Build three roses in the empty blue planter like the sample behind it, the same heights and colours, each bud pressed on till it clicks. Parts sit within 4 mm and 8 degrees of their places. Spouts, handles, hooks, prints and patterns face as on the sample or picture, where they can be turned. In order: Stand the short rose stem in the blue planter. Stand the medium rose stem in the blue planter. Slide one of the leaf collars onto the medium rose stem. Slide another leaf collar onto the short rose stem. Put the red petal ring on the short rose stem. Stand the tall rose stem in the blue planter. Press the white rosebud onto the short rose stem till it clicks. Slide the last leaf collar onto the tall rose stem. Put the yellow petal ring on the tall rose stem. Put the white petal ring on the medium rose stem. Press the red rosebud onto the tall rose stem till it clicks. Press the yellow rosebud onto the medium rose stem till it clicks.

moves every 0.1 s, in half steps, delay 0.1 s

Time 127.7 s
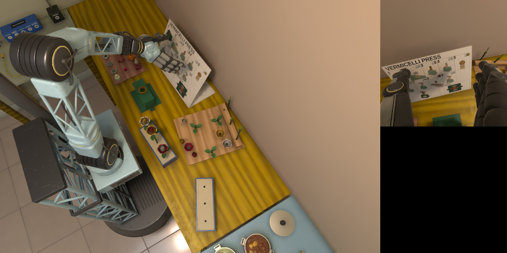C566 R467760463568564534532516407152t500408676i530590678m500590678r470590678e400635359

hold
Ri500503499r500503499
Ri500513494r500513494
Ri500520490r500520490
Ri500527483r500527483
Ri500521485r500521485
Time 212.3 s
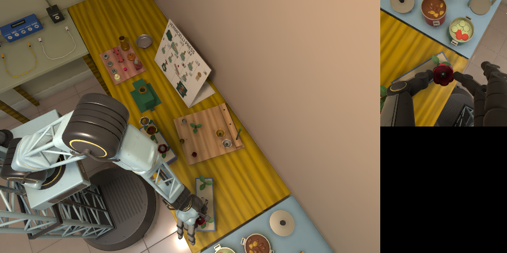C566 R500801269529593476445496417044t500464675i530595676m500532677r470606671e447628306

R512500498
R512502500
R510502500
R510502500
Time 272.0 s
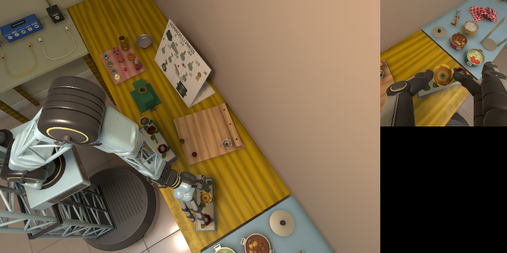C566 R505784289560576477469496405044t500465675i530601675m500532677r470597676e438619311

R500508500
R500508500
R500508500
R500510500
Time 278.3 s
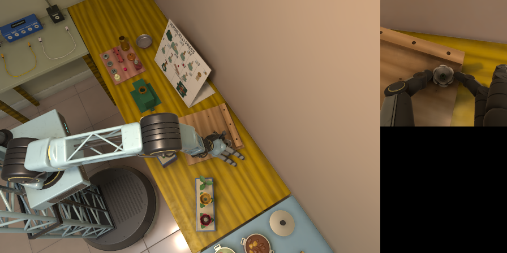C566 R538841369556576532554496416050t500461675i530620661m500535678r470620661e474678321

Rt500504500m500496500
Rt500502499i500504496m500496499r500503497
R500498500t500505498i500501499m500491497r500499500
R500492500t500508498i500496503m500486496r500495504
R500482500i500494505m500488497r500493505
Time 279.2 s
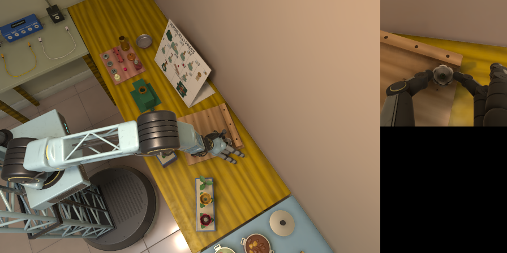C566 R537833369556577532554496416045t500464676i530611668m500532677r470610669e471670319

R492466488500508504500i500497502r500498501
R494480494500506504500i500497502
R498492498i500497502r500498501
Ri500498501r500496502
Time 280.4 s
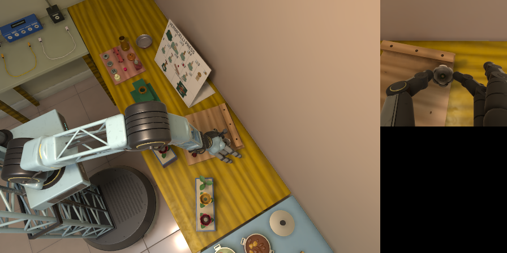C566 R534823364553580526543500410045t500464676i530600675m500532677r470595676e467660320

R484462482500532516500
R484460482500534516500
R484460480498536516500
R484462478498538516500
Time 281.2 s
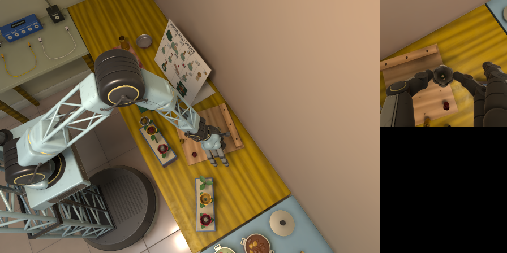C566 R527807355543590501492505400045t500464676i530598675m500532677r470595677e451641345

R486468480494532508500
R486472484494532506500
R484472484494532506500
R484472480494532506500
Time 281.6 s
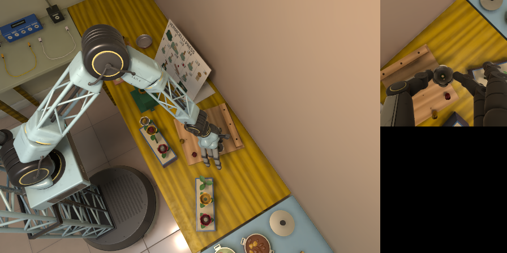C566 R523801351536593490469502405045t500464676i530598675m500532677r470595677e439639365

R484470478492534504500
R484470476492536504500
R482468476490536502500
R482468474490538502500
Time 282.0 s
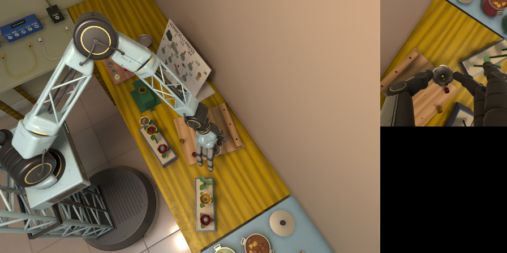C566 R520794346529593478446497416045t500464676i530598675m500532677r470595677e427643384

R480468474490538502500
R480468474488538500500
R480470472488538498500
R478472472488538498500
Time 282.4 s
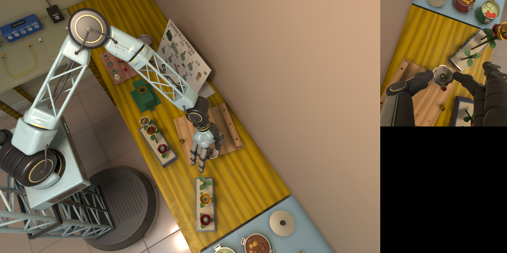C566 R514787340520591464423492437045t500464676i530598675m500532677r470595677e416655403

R478474470486536498500
R478476468486536496500
R476478468486536494500
R476480466486536494500
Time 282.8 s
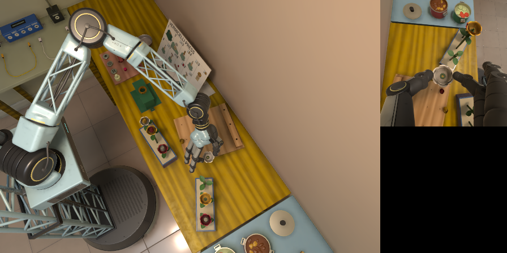C566 R509781333511587452409490461045t500464676i530598675m500532677r470595677e410666412

R474488466484536494500
R474496464484536494500
R474510466484534492500
R476524466484530492500e500586524
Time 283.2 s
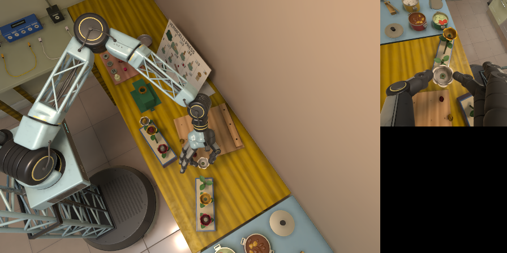C566 R504780326503582442402492484045t500464676i530598675m500532677r470595677e409676416

R480540474488522494500e498600524
R488552484492516496500e498600520
R494546490494510498500
R498532494
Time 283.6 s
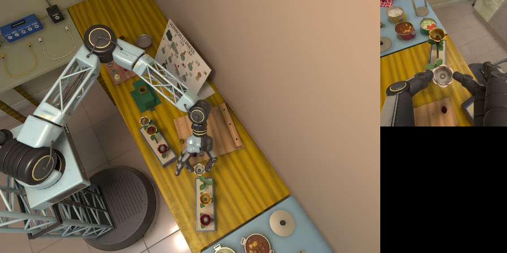C566 R500788322497577436400496500045t500464676i530598675m500532677r470595677e408695421

R498516498
hold
hold
hold
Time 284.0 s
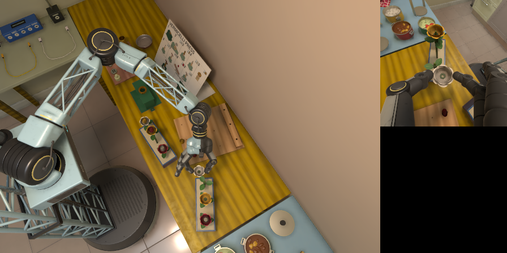C566 R500791321496576436400496501045t500464676i530598675m500532677r470595677e409700421

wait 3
R502500498
R504500494
R506500490
R506500490
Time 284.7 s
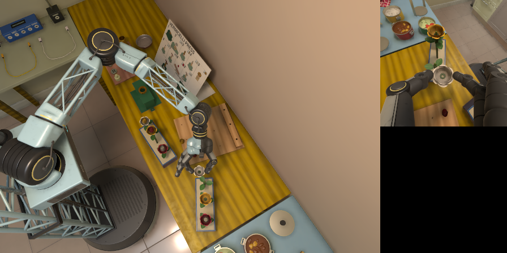C566 R501791321496576436400496501045t500464676i530598675m500532677r470595677e409700421

R506498490502498500500
R506498490
R506500490
R506502490500498498500
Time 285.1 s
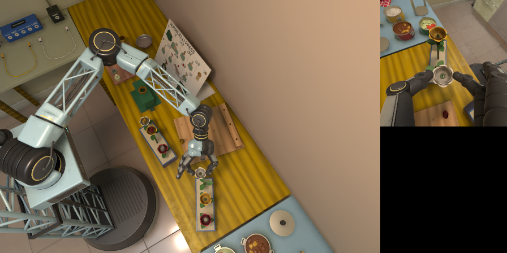C566 R502791319497577436400496500045t500464676i530598675m500532677r470595677e411699420

R506500490
R504500490500498500500
R506500490
R506500488
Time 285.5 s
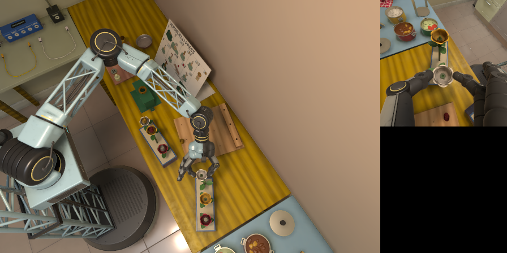C566 R503791316498577436400496498045t500464676i530598675m500532677r470595677e413698419

R506500488
R506502490500498500500i500499500m500488498
R506502492
R506500490
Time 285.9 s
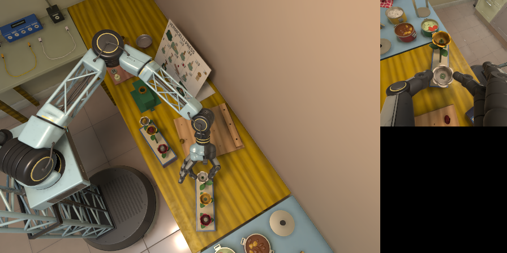C566 R504791314498577436400496498045t500464676i530598676m500532677r470595677e415698418

R506502490500498498500t500509498i500498501
R506502490
R504504490
R506504490
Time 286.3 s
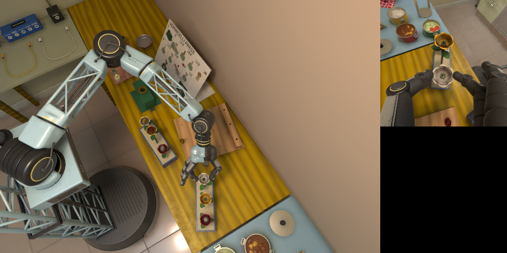C566 R506792312499577436400496497045t500464675i530596676m500532678r470595677e416698417

R504506492
R502508496
R500510498
R500508498
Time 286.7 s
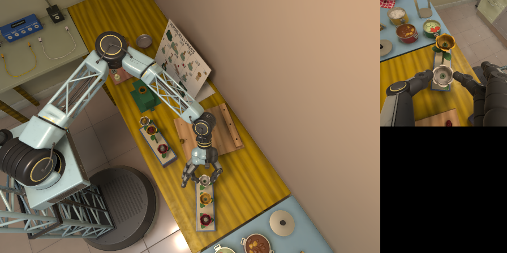C566 R506793311500577436400497497045t500464675i530595677m500532678r470595677e418699416

R500508498
R500508500
R500508500
R500508500
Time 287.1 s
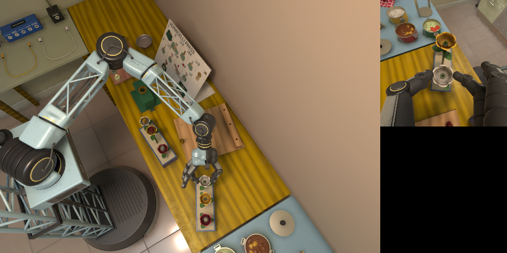C566 R507795311500577436400497497045t500464675i530595677m500532678r470595677e418700416

R500510500
R500512500
R500512500
R500512498
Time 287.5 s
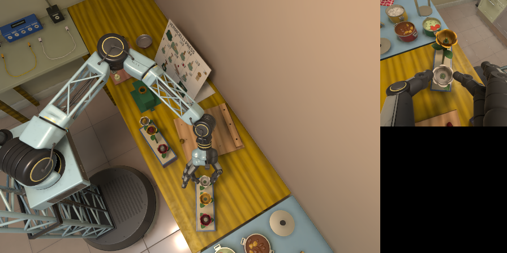C566 R507798311499577436400497497045t500464675i530595677m500532678r470595677e419702416

R500510498
R500506500
R500500500
hold
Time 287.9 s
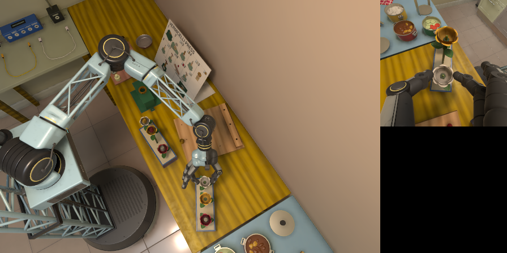C566 R507799311500577436400497497045t500464675i530595677m500532678r470595677e419703416

hold
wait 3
R500498500t500508498m500489497
Rt500503499m500496499
Rt500499500m500500501
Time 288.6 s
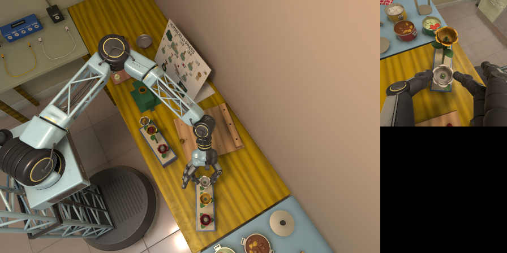C566 R507799311500577436400497497046t500464675i530595677m500533678r470595677e419702416

R500498500m500501500
R500492500t500499500
R500482500t500499500m500500499
R506464500t500497500m500502500
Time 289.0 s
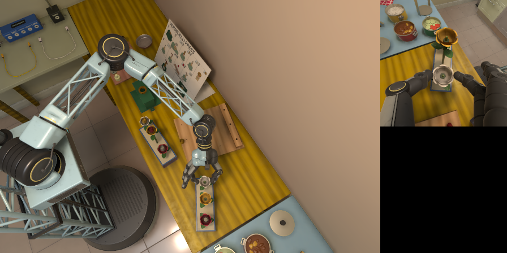C566 R507798311500577436400497497049t500462675i530595677m500534678r470595677e419702416

R512448504502498502500t500501500i500530480m500498499r500530481
R524428510504492504500t500505500i500527483m500492499r500527483
R532414514508486506500t500508499i500512492m500487497r500512492
R534412514512478510500t500500501i500508493m500501500r500507493
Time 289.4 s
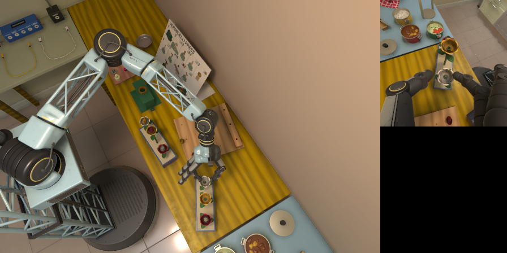C566 R510785312501578438400495492043t500464675i530619662m500530677r470618663e419694415

R530420516514472512500t500501500m500503501
R526428516516468512500t500501501r500512489
R522436520516468512500t500502500
R522440520514466510500r500508493
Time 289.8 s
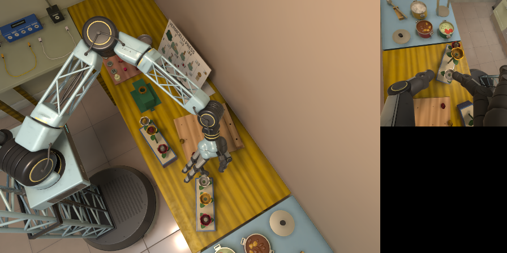C566 R517767316506586449406488468041t500466676i530624657m500531678r470620661e419667407

R522442520514466510500r500505496
R518442524514466508500r500504496
R516442528514466508500r500501499
R516446534514466506500
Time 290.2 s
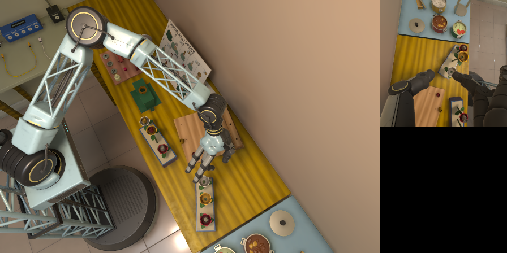C566 R521755322512591460418486444041t500467676i530625657m500531678r470625657e417648398

R514450538514466506500
R510460546514466504500e478436462
R504468552512464504500
R496486558512464502500
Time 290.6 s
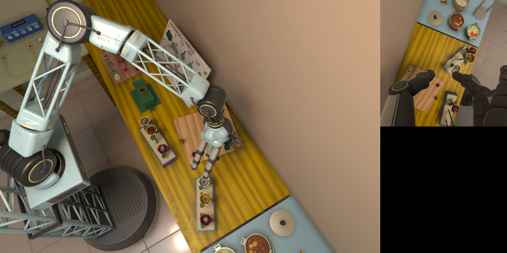C566 R523746332518594472436490424041t500467676i530625657m500531678r470625657e413634389

R490504558512464502500
R484524550512464500500
R480538544510464500500
R476548536510464498500
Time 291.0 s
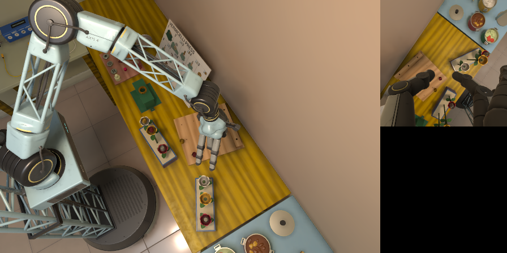C566 R521750343523596485459496409041t500467676i530625657m500531678r470625657e409625382

R476552530510464498500
R476554522512464496500
R476556518510464496500
R476554516510466494500e532476430
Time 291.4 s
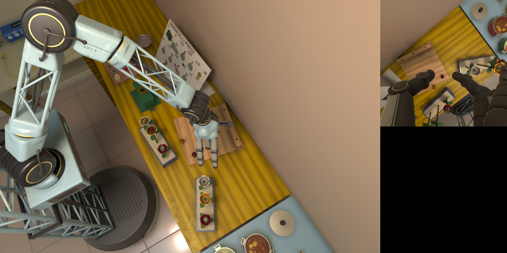C566 R516761348527596497482502402041t500467676i530625657m500531678r470625657e412620373

R478552514508468494500e534486438
R480548510508472494500e534492444
R482544506508474494500e534496448
R484542504506476494500e534500448
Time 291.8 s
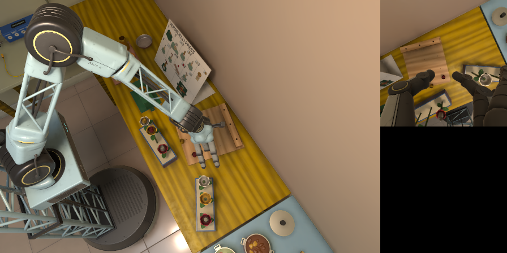C566 R512771352531595509505507400041t500467676i530625657m500531678r470625657e418616360

R484540502504478494500e534502450
R484538502504478494500e536504448
R486534502506478494500e534506454
R486536502506480494500e530516478
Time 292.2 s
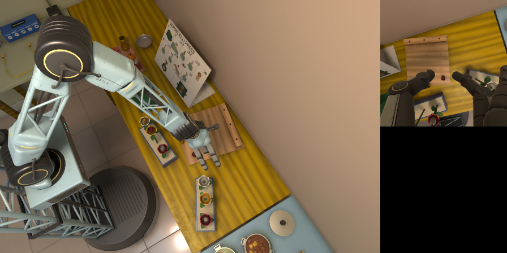C566 R509780353533593516522509403040t500467676i530625657m500531678r470625657e425617350

R486538502504478492500e524526512
R486540504504476492500e522534538
R484542502504476490500
R482550500506472488500
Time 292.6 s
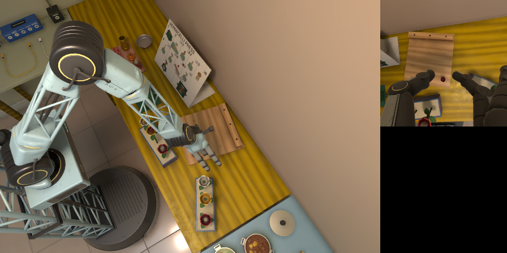C566 R505789354535590526540511409040t500467676i530625657m500531678r470625657e432624353

R480560500506468484500
R478564498506468482500
R478564498506468480500
R478566496506468480500
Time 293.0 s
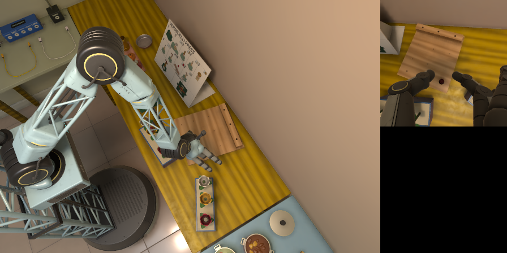C566 R501802354538584538561508421040t500467676i530625657m500531678r470625657e442638360

R476572494504468480500
R474580494504472482500
R472582494504478484500
R476574494504486490500
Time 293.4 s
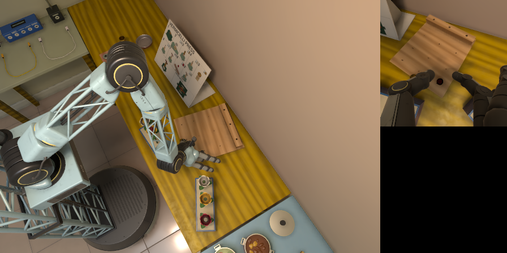C566 R496818353540578548577501436040t500467676i530625657m500531678r470625657e453659365

R480560496502492494500
R484540498
R490524498
R496512498
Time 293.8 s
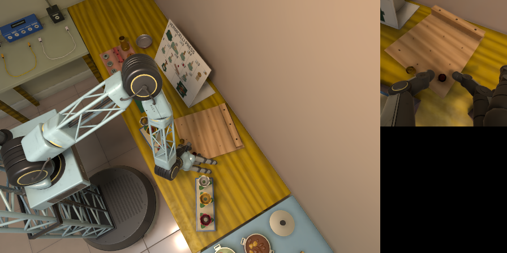C566 R493827352540577550579499439040t500467676i530625657m500531678r470625657e457669365

hold
hold
hold
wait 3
R500510502t500502500m500499500
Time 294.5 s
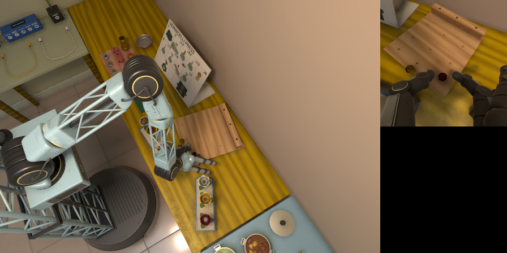C566 R493828352540577550579499439040t500467676i530625657m500531678r470625657e458670365

R498522504t500501500
R498534504t500504499i500498502m500494499r500498502
R498538500t500501500i500500501m500499500r500499500
R500532498t500501500m500499500
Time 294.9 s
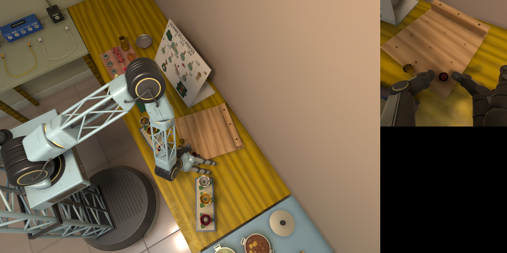C566 R493834353540577550579499439035t500469675i530624657m500528677r470624658e460676366

R500522498t500505499i500497503m500493499r500498501
R500512500t500500501i500500499m500500501r500504497
Rt500503501i500501499m500498501
Rt500504501m500497501
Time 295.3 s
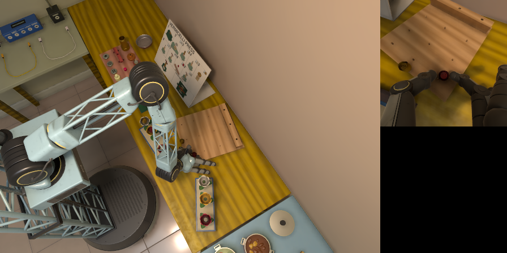C566 R493837353540576550579499439031t500471676i530622659m500525678r470620661e461679366

Rt500505500m500495500
Rt500506500m500495500
Rt500506500m500495500
Rt500506500m500495500
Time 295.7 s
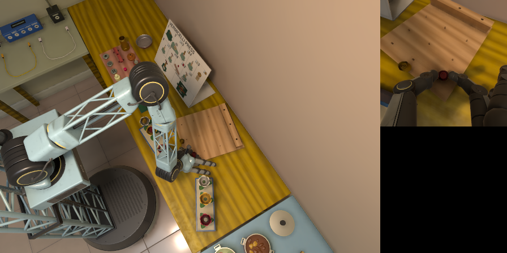C566 R493837353540577550579499439021t500477676i530624657m500521679r470623659e461679366

Rt500504498i500499501m500493497r500501499
R500492500t500508496i500495504m500486494r500498502
R500484500t500512495i500493506m500479491r500494505
R502468500t500513495i500492506r500491507
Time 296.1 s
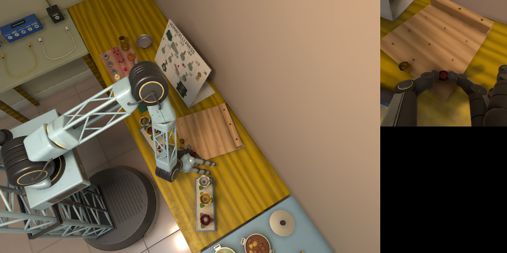C566 R493836353540577550579499439018t500478676i530621660m500519678r470621660e461679366

R508456502t500513495i500492506m500480492r500491507
R514452502i500492506r500494504
R516454502i500492505
R514466502i500492505r500499501
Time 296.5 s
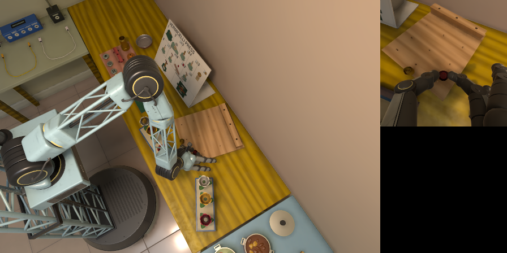C566 R495826353540577550579499439018t500478676i530610668m500519678r470609669e457668365

R510478502i500492505r500495503
R504490500i500492505r500495503
R502496500i500492504r500497502
Ri500495502r500497501
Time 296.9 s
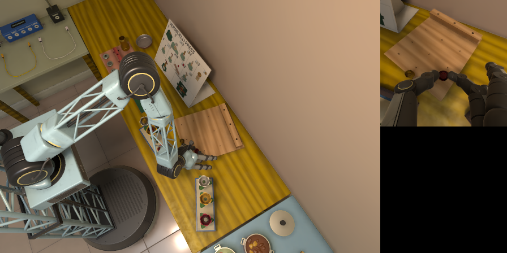C566 R496823353540577550579499439018t500478676i530602673m500519678r470605672e456665364

Ri500497501
R500498500i500496501r500498501
R504488500r500495502
R510474498e490478500
R518454498e482460496
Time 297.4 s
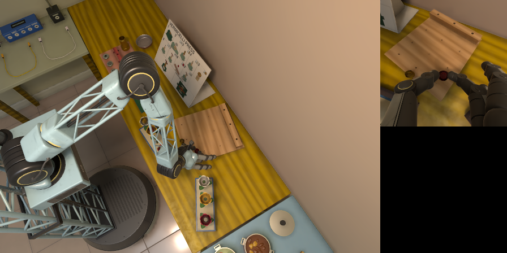C566 R497822353540576550579499439018t500478676i530594676m500519678r470600674e455663364

R526436496500498500500r500496502
R534416488
R540402478500500500500
R538398468498508502500
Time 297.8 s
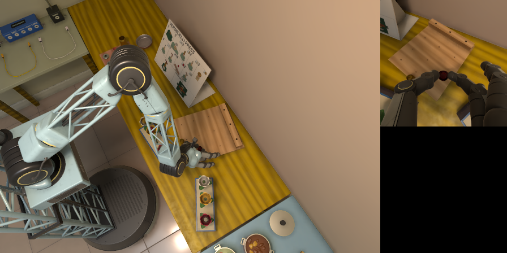C566 R503807351540576551579499439018t500478676i530594676m500519678r470595676e449648359

R536404460498518504500
R530414452496528504500
R524426444496534504500e450434484
R518436438496538504500
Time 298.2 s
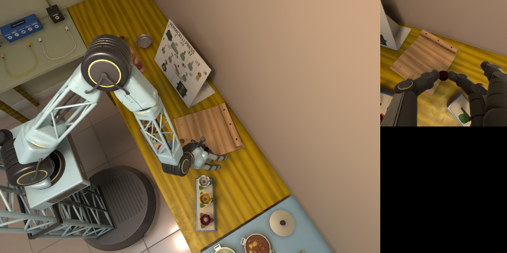C566 R510788342545578543569500428018t500478676i530594676m500519678r470594677e439631354

R516446432496538504500
R512454426498538502500
R508462420498540500500
R502470416498540498500
